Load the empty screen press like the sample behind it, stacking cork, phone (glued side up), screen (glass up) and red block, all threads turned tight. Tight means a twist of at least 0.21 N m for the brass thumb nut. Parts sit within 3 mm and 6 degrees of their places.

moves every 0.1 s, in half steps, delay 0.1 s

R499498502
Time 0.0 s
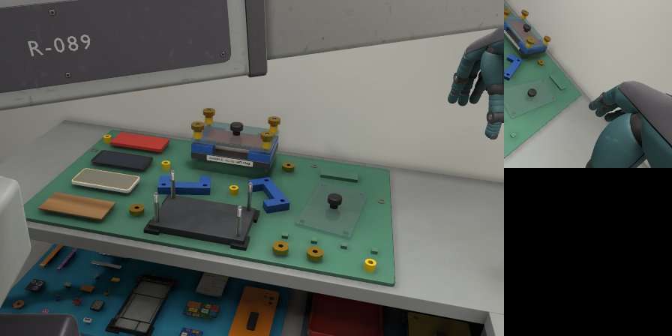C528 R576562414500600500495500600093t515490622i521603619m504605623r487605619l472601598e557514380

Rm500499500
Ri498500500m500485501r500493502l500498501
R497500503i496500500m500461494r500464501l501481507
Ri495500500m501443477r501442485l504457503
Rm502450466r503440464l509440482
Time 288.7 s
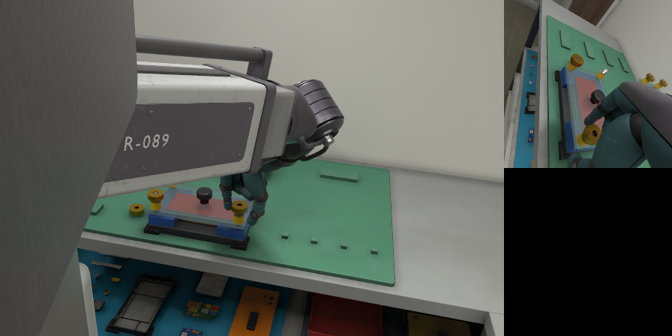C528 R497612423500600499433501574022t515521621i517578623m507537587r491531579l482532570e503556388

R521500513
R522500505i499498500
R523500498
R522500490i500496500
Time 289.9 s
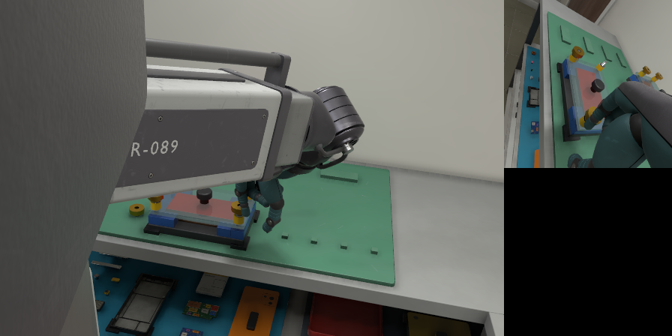C528 R502613418500600500434501575018t515520621i516571622m507537587r491531579l482532570e507556383

R477502517i500508501
R483502525i499511501
R492502528i499511501
R503500527i498511500
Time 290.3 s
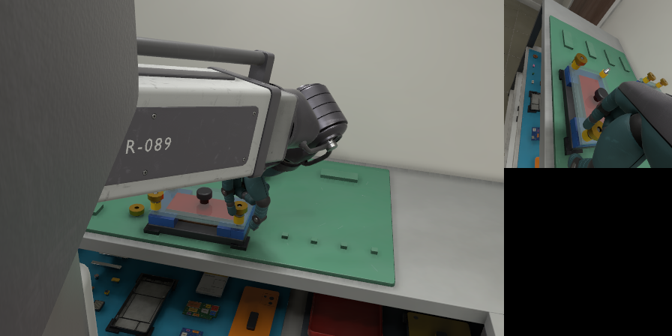C528 R498613421500600499433501574019t515520621i517572623m507537587r491531579l482532570e503556385

R513500525i498507500
R518500518i499502500
R519500511i500496500
R522500505i500494500
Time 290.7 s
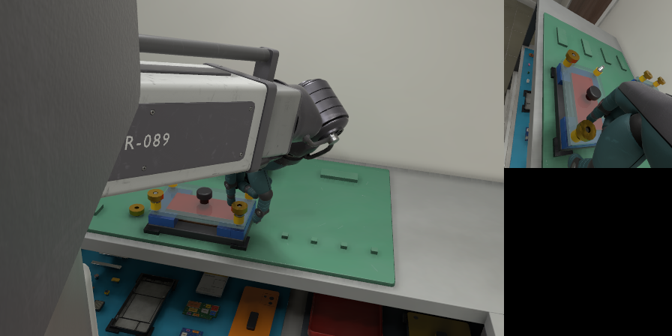C528 R500613425500600499433501574025t515520621i515584623m507537587r491531579l482532570e505556390

R521500500i500493500
R521502491i500493500
R517502483i500491500
R508500475i501490500
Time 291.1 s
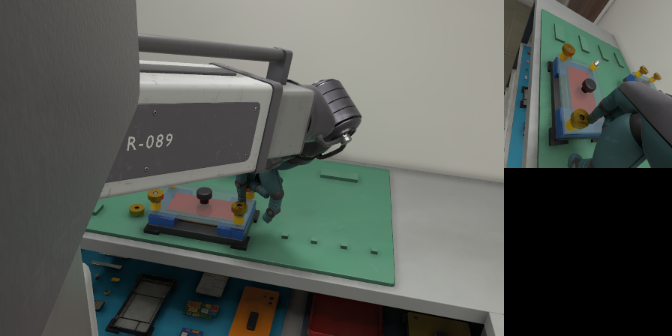C528 R504613425500600499433501574024t515520621i514583623m507537587r491531579l482532570e509557390

R498500472i502490500
R485500474i502492500
R474502478
R471502488i502500500
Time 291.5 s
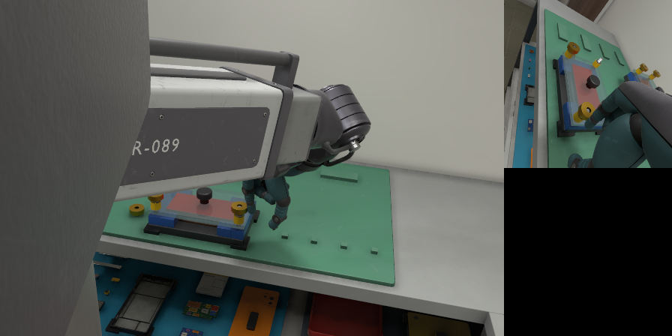C528 R505613420500600500434500575019t515520621i515572622m507537587r491531579l482532570e509556385

R473500498i501503500
R475500508i500505501
R479502516i499508501
R485502524i499508500
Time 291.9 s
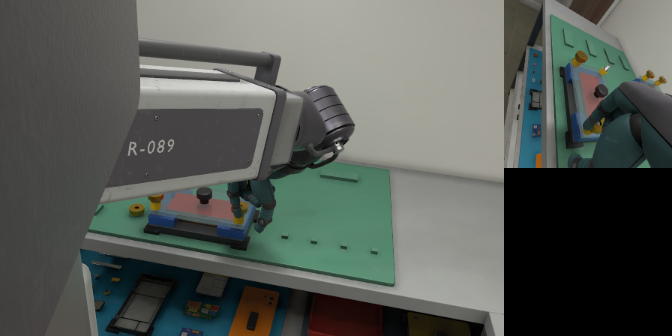C528 R499613419500600499433501574018t515520621i517571623m507537587r491531579l482532570e504556384

R492500528i498509500
R505500528i498509500
R515500523i498507499
R512502513i498503499
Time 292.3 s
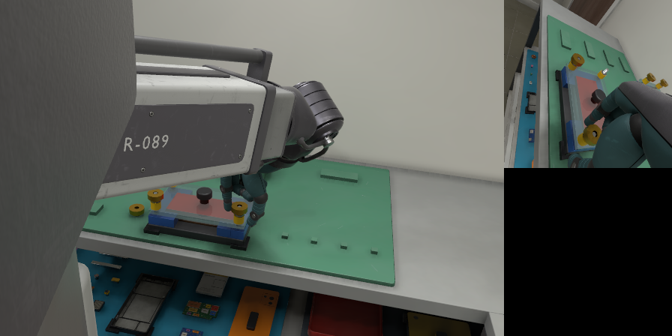C528 R497613423500600499432501574022t515520621i516579623m507537587r491531579l482532570e503557388

Ri499499499
Ri499498500
Ri500497500
R500500503i500496501
R508498507
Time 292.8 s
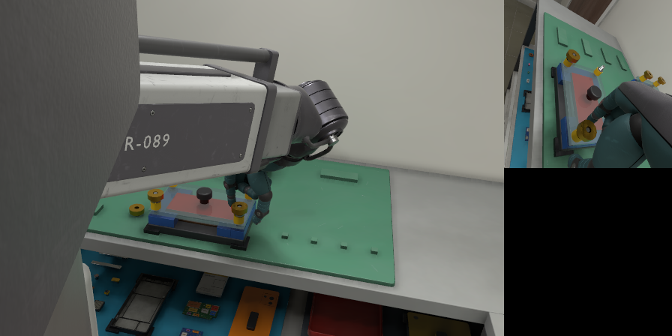C528 R499613425500600499433501574024t515520621i514582622m507537587r491531579l482532570e504557389

R518498510i500495500
R523500507
R524502500501500498500i501493500
R522502490i501493500
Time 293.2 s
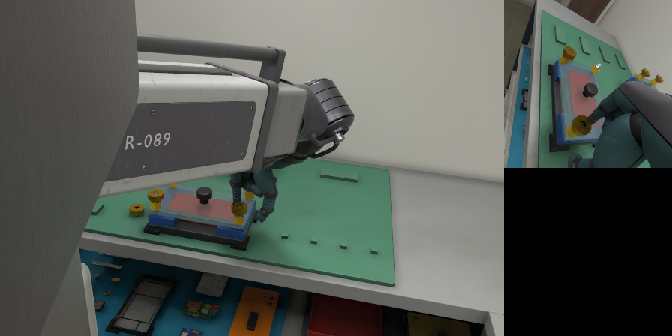C528 R502613426500600499433501574023t515520621i514581623m507537587r491531579l482532570e507557390

R517500483i501492500
R507500477
R497500473i502491500
R485502474499498502500
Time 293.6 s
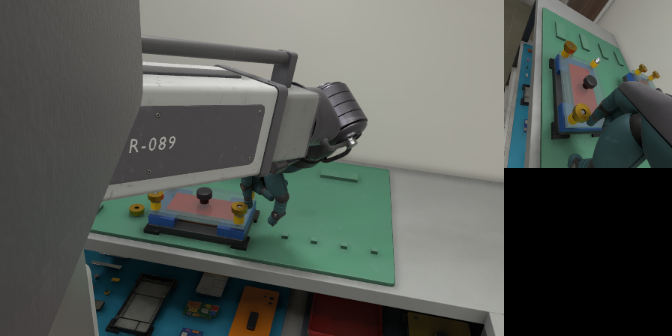C528 R506613423501600500433500574022t515520621i514578623m507537587r491531579l482532570e510557388

R475502476i502496500
R472502487i502502500
R473500498i500504500
R475500508i499506500
